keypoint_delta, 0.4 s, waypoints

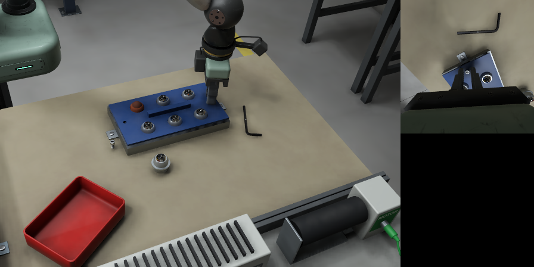R 90 705 809, 0 100 0, 5 0 -100, 16. Camera 751, 7 71 70, 100 -9 0

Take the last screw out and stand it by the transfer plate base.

R500500500500501500498501500
